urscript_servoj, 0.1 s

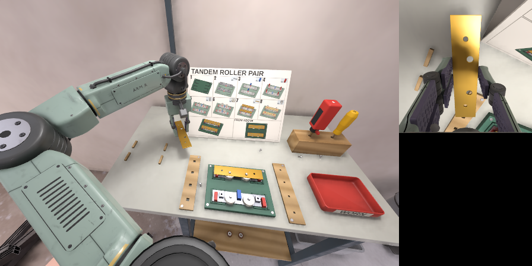R joints -43 109 81 103 -110 -94 -64, 697 -95 86, 2 0 -100, 3 -100 0, 35. Torso joints 601. Base. Head -18 43. Camera 235 -26 486, 70 -23 -68, -31 -95 0
servoj([-0.7522, 1.9021, 1.4061, 1.7968, -1.9145, -1.6417, -1.1162])
rq_move(180)
set_torso([0.601])
set_base([0.000, 0.000, 0.0000])
set_head([-0.3128, 0.7422])

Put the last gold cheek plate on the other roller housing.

servoj([-0.7740, 1.8984, 1.3501, 1.9546, -1.9494, -1.6387, -1.1135])
rq_move(201)
set_torso([0.602])
set_base([0.000, 0.000, -0.0001])
